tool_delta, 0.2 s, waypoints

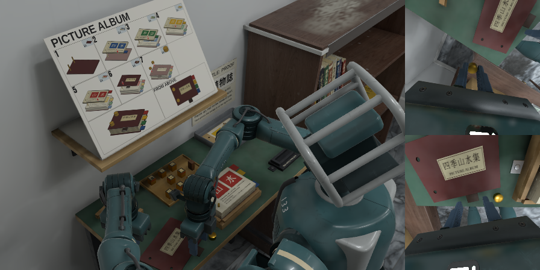R -10 933 733, 0 100 1, 47 -1 88, 46. L -180 865 667, 1 100 -1, 92 -1 -39, 21. Base. Camera 970, 0 61 79, 100 0 0

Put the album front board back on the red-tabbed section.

R500500505500500500500 L500500500500500500479 B500500500
